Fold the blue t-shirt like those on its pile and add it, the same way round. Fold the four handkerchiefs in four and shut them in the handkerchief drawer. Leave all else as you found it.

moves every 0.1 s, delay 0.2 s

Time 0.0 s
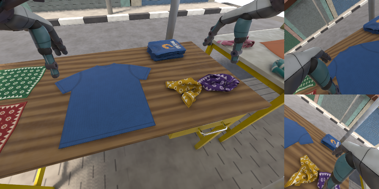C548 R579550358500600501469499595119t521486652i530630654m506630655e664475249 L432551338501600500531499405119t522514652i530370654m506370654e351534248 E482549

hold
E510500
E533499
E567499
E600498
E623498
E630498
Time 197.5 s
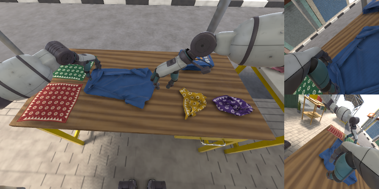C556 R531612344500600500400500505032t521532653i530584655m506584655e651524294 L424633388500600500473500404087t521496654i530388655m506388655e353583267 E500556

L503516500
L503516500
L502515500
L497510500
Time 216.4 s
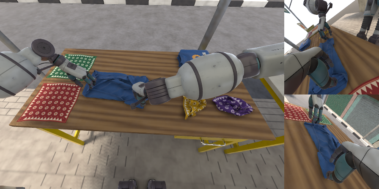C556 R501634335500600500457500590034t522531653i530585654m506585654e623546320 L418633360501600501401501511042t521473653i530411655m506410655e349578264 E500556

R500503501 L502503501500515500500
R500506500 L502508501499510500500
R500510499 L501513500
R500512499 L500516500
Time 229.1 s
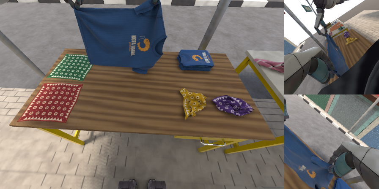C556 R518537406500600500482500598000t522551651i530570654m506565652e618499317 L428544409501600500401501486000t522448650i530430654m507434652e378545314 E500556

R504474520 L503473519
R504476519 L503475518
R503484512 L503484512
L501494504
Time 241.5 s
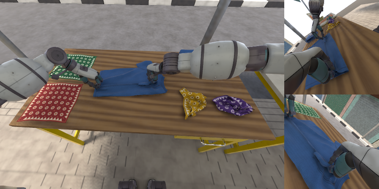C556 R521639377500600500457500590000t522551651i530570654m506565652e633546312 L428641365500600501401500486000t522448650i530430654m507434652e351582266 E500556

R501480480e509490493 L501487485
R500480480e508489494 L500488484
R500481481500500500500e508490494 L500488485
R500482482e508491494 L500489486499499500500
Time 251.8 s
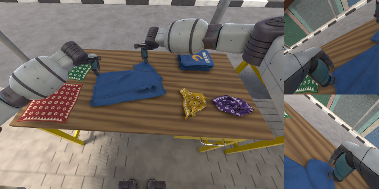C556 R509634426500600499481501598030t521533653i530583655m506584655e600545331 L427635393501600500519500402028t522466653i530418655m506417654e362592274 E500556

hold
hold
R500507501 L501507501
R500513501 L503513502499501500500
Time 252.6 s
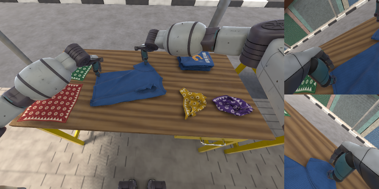C556 R510638427501600500481500598030t521533653i530583655m506584655e600548332 L428639394500600499519499402028t522466653i530418655m506417654e363594275 E500556

R500510500 L502509501
hold
hold
hold
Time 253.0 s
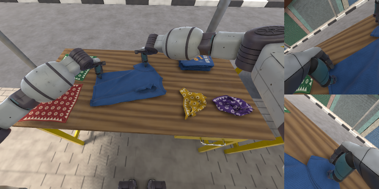C556 R509643427500600500481500598030t521533653i530583655m506584655e598552332 L429645394500600499519499402028t522466653i530418655m506417654e365597275 E500556

hold
R500501500 L500502500
R500502500 L500503500
R500503500 L500504500
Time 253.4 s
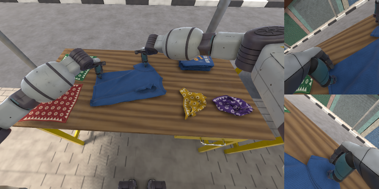C556 R510643427500600500481500598030t521533653i530583655m506584655e599552332 L429644394500600499519500402028t522466653i530418655m506417654e365597275 E500556

R500504500 L500503500
L500503500
L500504500
Rt501499500 L500504500500500499500
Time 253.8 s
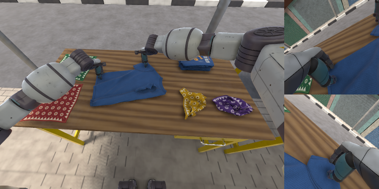C556 R509644427500600500481500598030t521533653i530583655m506584655e598552332 L429646394500600500519500402028t521466653i530418655m506417654e365597275 E500556

hold
L500504500
Lt500501500i500499500
hold
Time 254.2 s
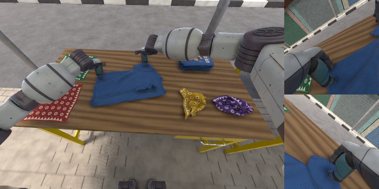C556 R509644427500600500481500598030t521533653i530583655m506584655e598552332 L429646394501600500519500402028t521466653i530418655m506417654e365597275 E500556

R500503500499501501500i500501499
Lt500501500m500501500
R500503500500500500500
Li499500500
Ri500500501
Rt501500501i500501501m500497500 Lt500499500i500501500m500502500
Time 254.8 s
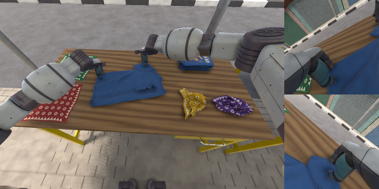C556 R509644427500600500482500598030t521533653i530584654m506584655e598552332 L429646394501600500519500402028t521466653i530418655m506418654e365597275 E500556

R500503499t500502500i500497500 L501504498t501498500i500502500m500501500
R500504497t501505499i500498499m500497499 L501504496t501490498i500506498m500503499
R501504496t502514496i500491498m500495498 L501504496t502482495i500512497m500505498
R501504496t503522493i500487496m500492497 L501504496500500500500t503475492i500516495m501508497
R501503496t503523493i500486496m500492497 L500503496
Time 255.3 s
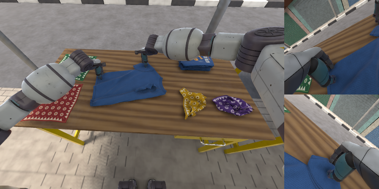C556 R509644426500600500481500598026t521535653i530582654m506581655e599552332 L429646394501600500519500402023t521463653i529420654m506420654e365597274 E500556

R500502496i500490497 L500502496i500508497m500505499
R501502496i500492498m500496499 L500503496t501488496i500509497m500504500
R501502495t501511497i500491498m500497500 L501503495i500510497
R501503495t501511496i499490497m500497500 L501503495t501487496i500511497m500504500
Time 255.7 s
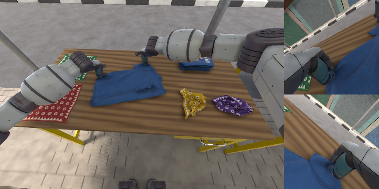C556 R510645424500600500482500598000t523552648i530573652m506573651e600553331 L429646392501600500519500402000t523448649i530429652m506427651e364598273 E500556

R501504496t501512496i499489497m500496500 L501504496t501487495i499513496m500504499
R501505496t501513495i499487496m500496499 L501504496t501486495m500505499
R501505496 L501505496t501485494i499514495
R501505496t501514495i500486496m500496499 L500505497
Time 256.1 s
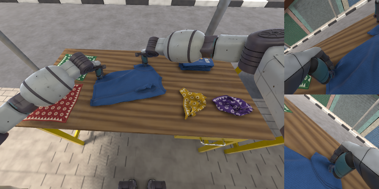C556 R510645423500600500481500598000t523553649i529574653m506570652e601553331 L430646390501600501519500402000t523448650i530428653m506429652e363598272 E500556

L500504498t502484494i500515495m500505498
Rt501515494
Rt501516494i500485495m501496499
Lt502483493
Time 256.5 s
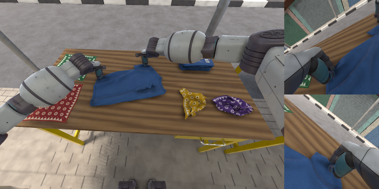C556 R510644422499600501482499598000t523553650i530573653m506568652e602553330 L430646390501600501519501402000t523448650i529428653m506431652e363598271 E500556

Li500516494m501505498
Rt501517493i499484494m500495498
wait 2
R501500495 L501503499499500501500
R502495490498499499500 L501501497
R502489487 L502499496
R502484486 L501497495
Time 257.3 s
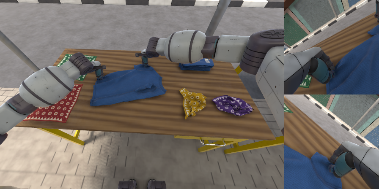C556 R510644421499600500482500598000t523553650i530573654m506567653e603553330 L430646389500600501519501402000t523448650i530429653m507432652e363598271 E500556

R503482485 L501495496t501482493
R503482485e512487496 L501494496
R503482484e512486496 L501494496
R504482483 L501494495i499516494
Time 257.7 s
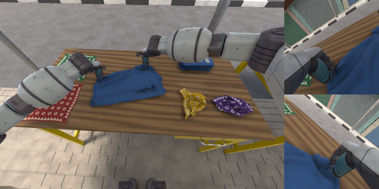C556 R512638415500600499481501598000t523553650i530573654m506567653e608550328 L430645387500600500519500402000t523448650i530429654m507432652e362597271 E500556

R504482482 L501494495m500505498
R504483482 L501494495
R503485481 L501495495
R503489481 L500496495t501481492
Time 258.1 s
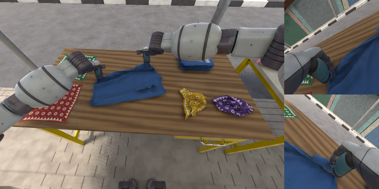C556 R513631408500600499481501598000t523553650i530573654m506567653e614545326 L431642385500600500519500402000t523448651i530429654m507432652e362596270 E500556

R503496481e509495495 L500498495i499516494m500505498
R504503481e510497494 L500499496499500500500
R504508481 L501501496
R504511481 L502501495i499517494m500505498
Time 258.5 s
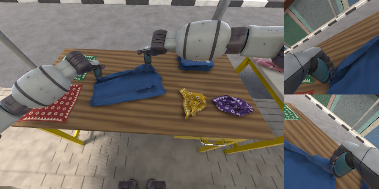C556 R514626400500600499481501598000t523553650i530573654m506567653e619542323 L431640383500600500519500402000t523448651i530429654m506432653e360595269 E500556

R503513482 L502502495
R504514482 L501502496
R503513483 L500503496t502480492i499517493m500505498
R503513483e505505496 L500503496
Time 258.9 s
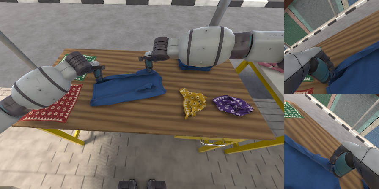C556 R516630392500600499481501598000t523553650i530573654m506567653e622544320 L432641381500600499519499402000t523449651i530430654m506433653e360595268 E500556

R503513485e504504497 L501502496t502479492
R502512486 L501502496m501505498
R502511487 L501502497
R502509489 L500502497
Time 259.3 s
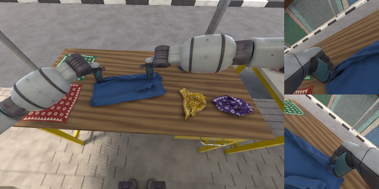C556 R517635385500600499481501598000t523553650i530573654m506567653e625547318 L432641380500600499519499402000t523449651i530430654m505433653e360596267 E500556

R502506493 L500501498t502479491i500518493m500506497
hold
Li499518493
hold
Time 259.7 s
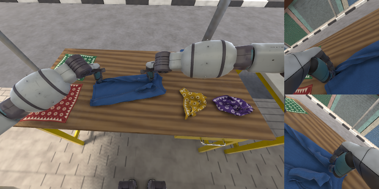C556 R518639381500600499481501598000t523553650i530573654m506567653e627549317 L432642379500600499519499402000t523448652i530430654m506433653e359596266 E500556

hold
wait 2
R500500498 L501500496
R500500497501500500500 L501500493
R501500496 L501500491501500500500
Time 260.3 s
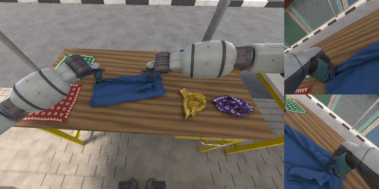C556 R518639381500600499481501598000t523553650i530573654m506567653e627549317 L432642379500600499519499402000t522448651i530430654m505434653e359596266 E500556

R501500496 L501500491
R501500496 L502500491
R501500496 L502500493
L501500496
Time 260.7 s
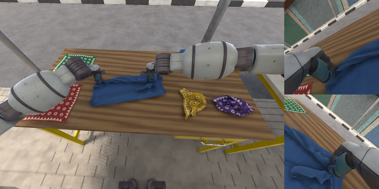C556 R519639379500600500481500598000t523553650i530573654m506567653e627550316 L432642375500600500519500402000t522448651i530430654m505434653e358595264 E500556

R500500499 L501500498
hold
hold
hold
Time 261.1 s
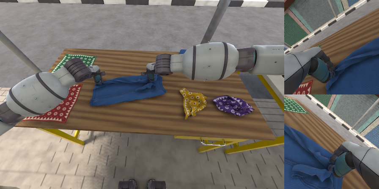C556 R519639378500600500481500598000t523553650i530573654m506567653e628550316 L433642373500600500519500402000t522448651i530430654m505434653e357595263 E500556

R500500499501500500500t501515494i499485495 L500500498t502481493i499516494m501504498
R501500497t500505499i500491498m500501500 L500499497t501491497i500509497m501501500
R501500495t499492502i500499500m500507501 L501499496t500506501i500498499m500493501
R501499495t498490503i500501501m500507502 L501499495t499506501i501499500m500496501e497496499
R501499495t498485502i500505500m500510502 L501500495t499511502i500495500m500492501e497496498
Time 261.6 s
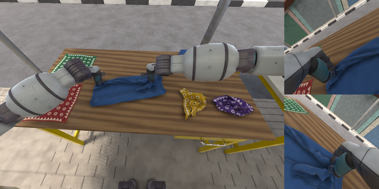C556 R519639377500600501481500598000t523552651i530573654m506568653e628550316 L433642372500600500519500402000t522449652i530430655m506433653e357595263 E500556

R501499496t499492501i500503500m500502501 L500499496t499506501i500497501m500497501
R500499496t500494500i500504500m500504500 L501500496t500506500i500495500m500495500
R501500496t500495500i500506500m500505500 L501500496t500507500i500493500m500494500
Rt500494500i500507500m500507500 Lt500509500i500491500m500491500
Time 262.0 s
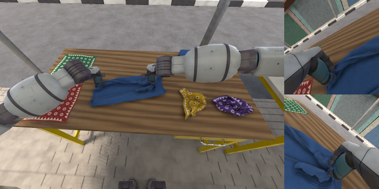C556 R519639376500600501481499598017t521539653i530576654m506576655e629550315 L434641370500600500519500402012t521458653i530426655m506426655e356594262 E500556

R500499499 L500499499
hold
R500498500 L500498500
R500490500e501491501 L500489500
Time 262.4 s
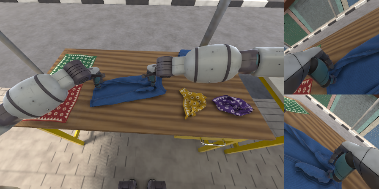C556 R519638375500600501481499598029t521533653i530583654m506583655e630550314 L434641370500600500519500402029t521466653i530418655m506417655e356594262 E500556

R500478501e501485501 L500478500
R499467504e502479501 L499467503
R499464506 L499464506
R499476505 L499476505
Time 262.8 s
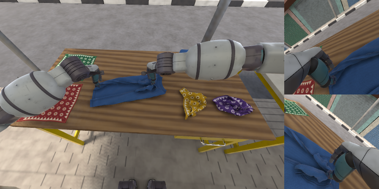C556 R519632375500600501481499598030t521533653i530583654m506583655e630547315 L434635370500600500519500402030t521467653i530417655m506417655e355593262 E500556

R500491502 L500492502
hold
hold
L497507500500496500500
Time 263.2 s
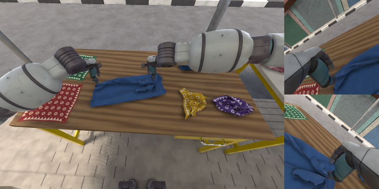C556 R519624376500600501481499598030t521533653i530583654m506583655e631542315 L433627371500600500519500402030t521467653i530417655m506417655e355590265 E500556

L494514501500491500500
L492519501500488500500
L493517501500489500500
L495511500500493501500
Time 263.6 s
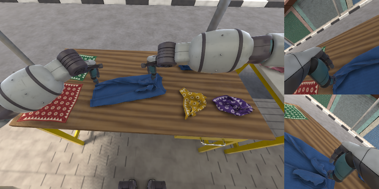C556 R519624376500600501481499598030t521533653i530583654m506583655e631542315 L432631372500600500527500404030t521467653i530417655m506417655e356592265 E500556

hold
hold
hold
L502506502
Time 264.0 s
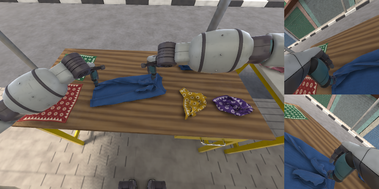C556 R519624376500600501481499598030t521533653i530583654m506583655e631542315 L430634371500600500535500406030t521467653i530417655m506417655e358595265 E500556

L504512503
L505515504
L504514504e503504501
L504514504500500499500
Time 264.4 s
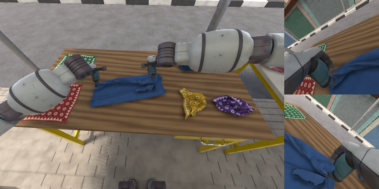C556 R519624376500600501481500598030t521533653i530583654m506583655e631542315 L431638372500600500535500406030t521467653i530417655m506417655e359596265 E500556

L504513503t500498500i500502500m500502500
L503509501i500501500m500501500
L501503499t501493499i500505499m500502499
L501500497t500497500i500503500m500503500
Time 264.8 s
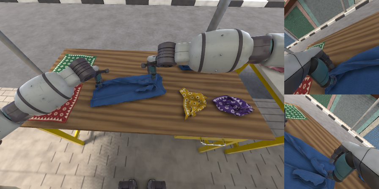C556 R519624376500600501481499598030t521533653i530583654m506583655e631542315 L433643374500600500535499406028t521466653i530418655m506417655e361598266 E500556

L501500496t500496500i500505500m500505500
L501500497i500504500
L501500497t500497500i500505500m500505500
L501500497t500497500i500505500m500505500
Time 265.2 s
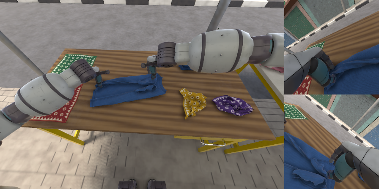C556 R519624376500600501481499598030t521533653i530583654m506583655e631542315 L433643373500600500535500406020t521462653i530422655m506421654e361599265 E500556

L501500497t500496500i500505500m500505500
L501500498i500505500m500505500
L501500498t500496500i500505500m500505500
Lt500496500i500505500m500505500
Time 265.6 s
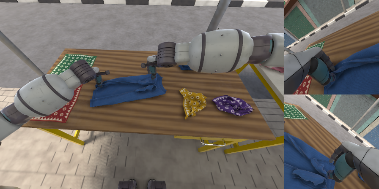C556 R519624376500600501481499598030t521533653i530583654m506583655e631542315 L434643372500600500535500406010t521458653i530428655m506427654e360599265 E500556

Lt500496500i500506500m500505500
Lt500496500i500506500m500505500
Lt500496500i500506499m500505500
Lt500495500i500506499m500506500
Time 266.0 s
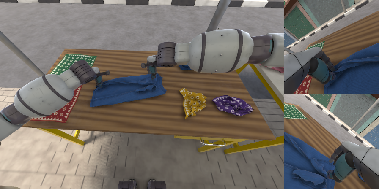C556 R519624376500600501481500598030t521533653i530583654m506583655e631542315 L434643371500600500535500406000t522454653i530433655m506433655e360599264 E500556

Lt500493500
Lt501488497i499510497m500504498
Lt502477492i499517494m501508496
Lt503468487i498523491m501511494
